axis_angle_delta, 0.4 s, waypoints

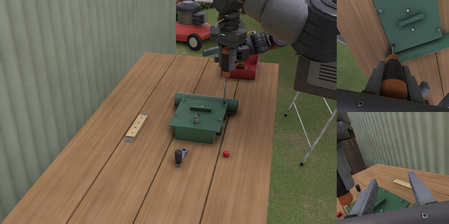R 500 -122 191, 40 91 0, 91 -40 0, 54. L 415 -63 200, -1 -3 -100, 97 -25 0, 29. Base. Camera -108 1059 721, 48 -72 -49, -83 -55 -1

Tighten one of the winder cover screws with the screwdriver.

right position: 0.0 -0.1 0.0; rotation: -0.32 0.93 0.17 0.1
left position: -0.1 0.0 -0.2; rotation: 0.00 0.00 -1.00 53.1; gripper: 0.0
base: 0.0 0.0 0.0
